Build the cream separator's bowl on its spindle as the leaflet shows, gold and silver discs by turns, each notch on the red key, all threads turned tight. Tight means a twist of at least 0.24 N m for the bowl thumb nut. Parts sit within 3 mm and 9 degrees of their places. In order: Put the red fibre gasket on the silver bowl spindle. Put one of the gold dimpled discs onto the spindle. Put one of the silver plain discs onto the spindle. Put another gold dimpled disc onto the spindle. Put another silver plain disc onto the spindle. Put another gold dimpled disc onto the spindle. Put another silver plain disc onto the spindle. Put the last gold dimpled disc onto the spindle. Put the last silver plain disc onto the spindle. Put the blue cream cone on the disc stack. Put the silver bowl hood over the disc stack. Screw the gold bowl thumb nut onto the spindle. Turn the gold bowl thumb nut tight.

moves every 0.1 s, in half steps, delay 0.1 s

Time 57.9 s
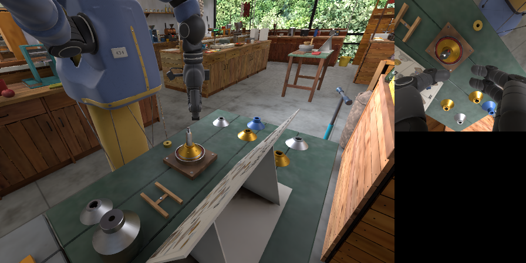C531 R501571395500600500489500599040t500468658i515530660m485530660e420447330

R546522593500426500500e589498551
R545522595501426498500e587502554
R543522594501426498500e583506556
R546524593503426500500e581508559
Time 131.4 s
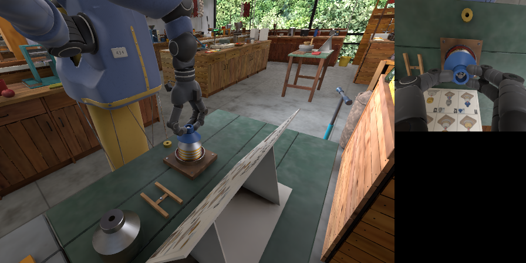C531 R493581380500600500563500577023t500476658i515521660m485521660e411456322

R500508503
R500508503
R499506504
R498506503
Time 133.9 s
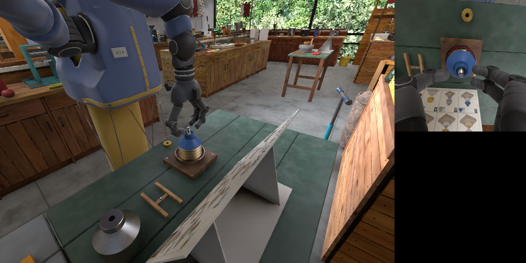C531 R493577380500600500564500577044t500466658i515532660m485532660e410456322

R476450455t500482518i500514516m500514516e438484489
R464472431t500475516i500520513m500520513e425502480
R454492414t500471510i500522506m500522506e419516475
R453502409t500478503i500522503m500522503e416522476
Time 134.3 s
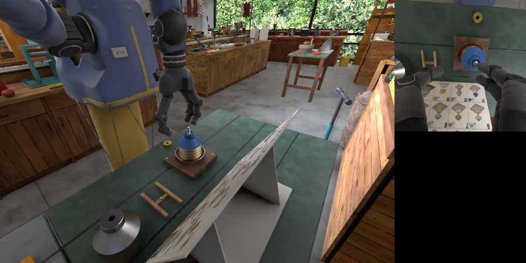C531 R487569368500600500563499577082t500446676i515550676m485550676e397451320

R453506411i500517501m500517501e421524479
R452506413t500495499i500509500e424524482
R452506410m500503500e426528483
R452506410e428526487
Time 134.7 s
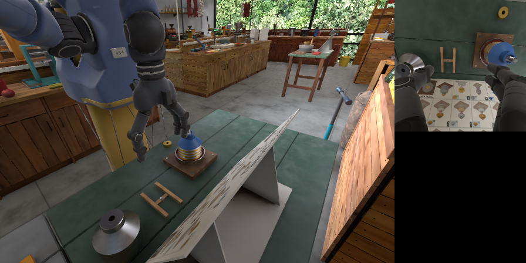C531 R476570347501600501563499577119t500428677i515570678m485570678e378456315

R451508412e433524490
R450506409e434526492
R452506410e440528493
R453512411e446528495
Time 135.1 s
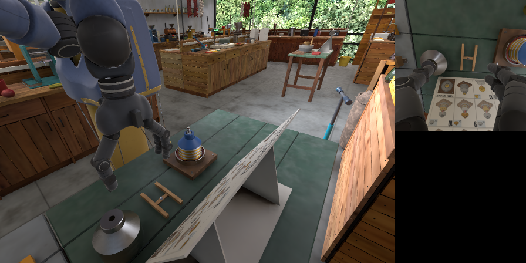C531 R465573326501600501563499577120t500428677i515570678m485570678e362462313

R454520414e454528496
R462532430
R473542453
R486536475
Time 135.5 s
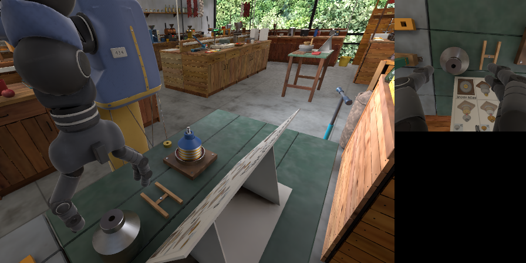C531 R456579308500600501563499577120t500428677i515570678m485570678e351468312

R495524494
R498510503
R499500504
R500496503
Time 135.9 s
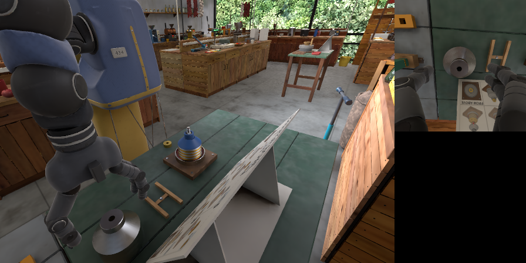C531 R455584306500600500564500577120t500428677i515570678m485570678e350471311

hold
R500500503
R499512502
R497526500
R499546502e506516495
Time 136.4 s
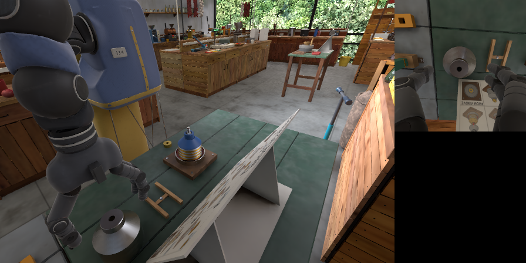C531 R455585306500600500564500577120t500428677i515570678m485570678e351472311

R499560504
R499560504
R498552503
R499536502
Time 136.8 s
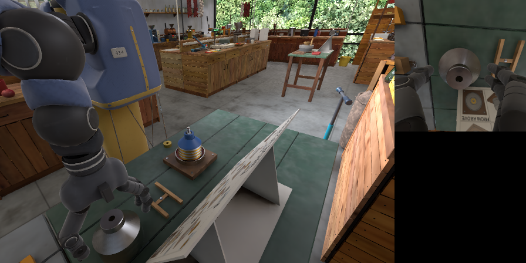C531 R455598306500600500564500577120t500428677i515570678m485570678e353476310

R499520502
hold
R499498504
Rt500506500i500495500m500496500
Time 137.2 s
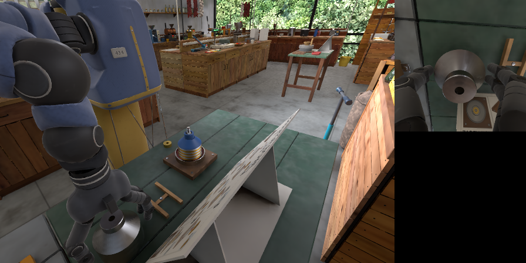C531 R455604306500600500564500577120t500428677i515570678m485570678e354479309

Rt500514500i500487500m500488500
Rt500513500m500488500
Ri500487500m500488500
Rt500493500i500499500m500500501
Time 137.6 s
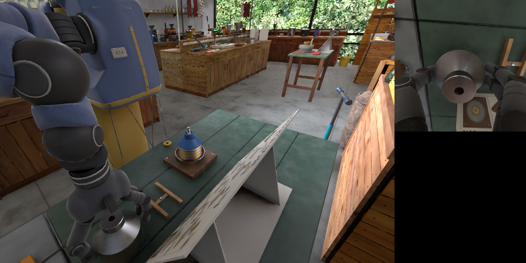C531 R455604306500600500564500577101t500438677i515561678m485561678e354479309

Rt500500501i500495501m500496501
Rt500510500i500490500m500491500
Rt500519500i500484500m500485499
hold
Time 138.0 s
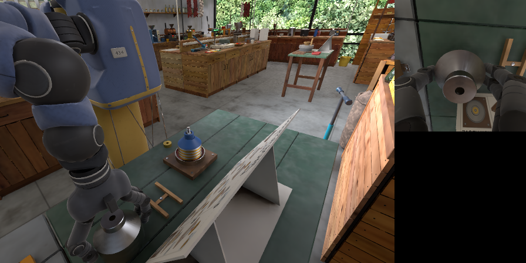C531 R455604306500600500564500577098t500437677i515558678m485557679e354479309

R499496502t500521499i500480499m500482499
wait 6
R499494502
hold
hold
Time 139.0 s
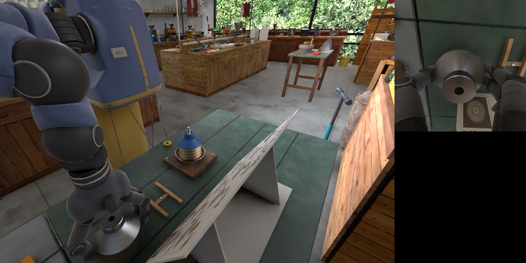C531 R455604306500600500564500577095t500438677i515556678m485556678e354479309

hold
R500486503
R499474504e498486503
R501450508
R507424515
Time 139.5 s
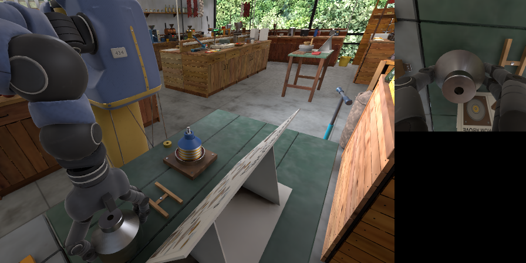C531 R454602306500600500564500577095t500438677i515556678m485556678e353477309

R518414536
R530418557
R540432574e540462507
R545446585e551462508
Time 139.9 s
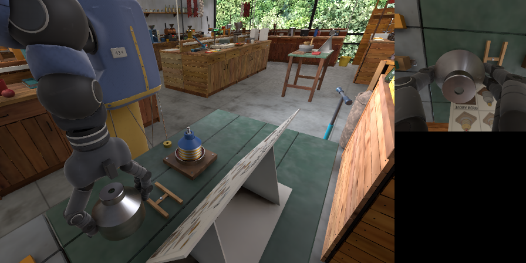C531 R458586313501600500564500577095t500438677i515556678m485555678e354471311

R548452590e557466507
R547454591e558470508
R547456591e560470509
R546458593e561470512
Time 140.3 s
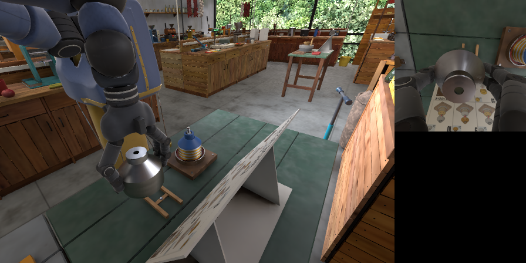C531 R468576331500600499564500577095t500438677i515556678m485555678e366462313

R547458591e561468515
R547458591e564470517
R545458590e561470518
R545458590e562470521
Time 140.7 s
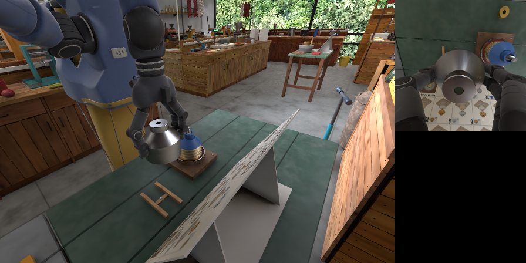C531 R478568351500600499564501577095t500438677i515556678m485555678e381454317

R549458593e570452534
R547462591e568440542
R540480581e561460535
R532506565e555494520
